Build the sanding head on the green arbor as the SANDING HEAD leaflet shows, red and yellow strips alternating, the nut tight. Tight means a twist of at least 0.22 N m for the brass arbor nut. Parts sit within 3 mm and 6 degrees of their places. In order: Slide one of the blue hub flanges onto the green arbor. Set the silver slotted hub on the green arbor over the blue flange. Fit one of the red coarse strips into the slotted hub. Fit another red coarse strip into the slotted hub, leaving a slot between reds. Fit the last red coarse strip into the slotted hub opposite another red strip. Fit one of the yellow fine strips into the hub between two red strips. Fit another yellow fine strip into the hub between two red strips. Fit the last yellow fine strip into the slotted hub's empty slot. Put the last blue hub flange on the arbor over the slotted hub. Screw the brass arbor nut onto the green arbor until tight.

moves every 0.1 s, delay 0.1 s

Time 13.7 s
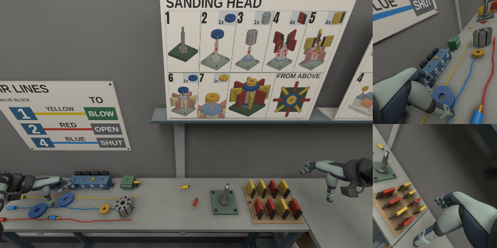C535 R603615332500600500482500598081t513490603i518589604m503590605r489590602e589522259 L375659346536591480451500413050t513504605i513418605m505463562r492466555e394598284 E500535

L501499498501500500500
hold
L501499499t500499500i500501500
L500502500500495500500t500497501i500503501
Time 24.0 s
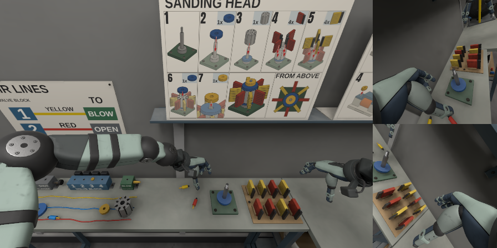C535 R602615332500600500482500598081t513490603i518589604m503590605r489590602e588522259 L512630345532592476440500420046t513501605i513420605m505464562r492466555e428555302 E500535

L445508493500503500500
L445508494500504500500
L445508494500504500500
L445508493500503500500
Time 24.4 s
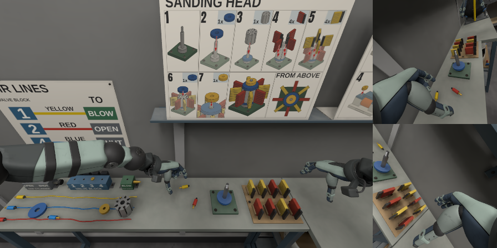C535 R603615332500600500482500598081t513490603i518589604m503590605r489590602e588522259 L489633343531592474436500423046t513501605i513420605m505464562r492466555e410557294 E500535

L445508493500503500500
L445509493500503500500
L445509494500503500500
L446509494500503500500
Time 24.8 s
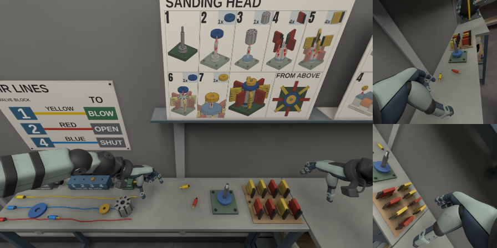C535 R603615332500600500482500598081t513490603i518589604m503590605r489590602e588522259 L466637340530591473433501426046t513501605i513420605m505464562r492466555e397559285 E500535

L449509494500503501500e482509483
L457512495500503501500
L466516496
L478518497500501500500
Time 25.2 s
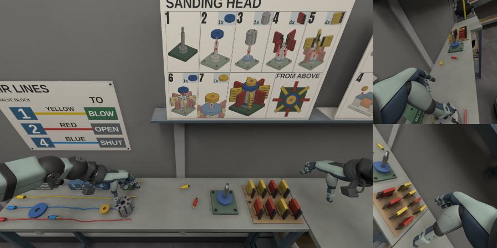C535 R603615332500600500482500598081t513490603i518589604m503590605r489590602e589522260 L445642338529591472429501429046t513501605i513420605m505464562r492466555e390563277 E500535

L488516498500501500500
L496509499
hold
hold
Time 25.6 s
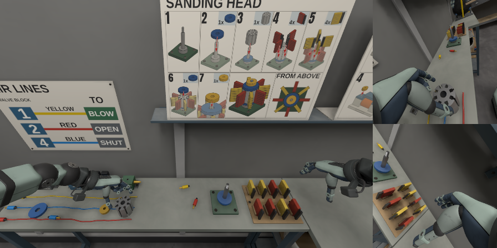C535 R603615332500600500482500598081t513490603i518589604m503590605r489590602e589522259 L439648337529591471428501430046t513501605i513420605m505464562r492466555e389566277 E500535

L500499499
L500500499t500502500i500498500
L501504498
L502509497t500502500
L502513498499499500500
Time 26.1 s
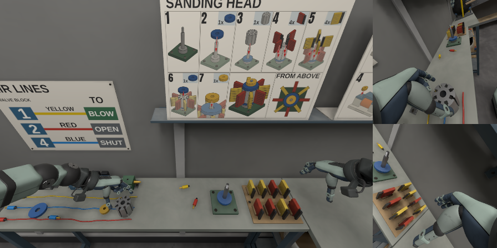C535 R603615332500600500482500598081t513490603i518589604m503590605r489590602e588522260 L439649337529591472428501430049t513502605i512419605m505464562r492466555e389567277 E500535

L501515499
L500514499500500500500
L500512499
hold
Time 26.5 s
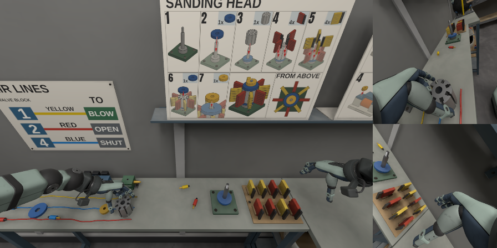C535 R603615332500600500482500598081t513490603i518589604m503590605r489590602e588522259 L439655336529591471429500430050t513503605i512418605m505464562r492466555e389569279 E500535

L500502499
hold
hold
hold
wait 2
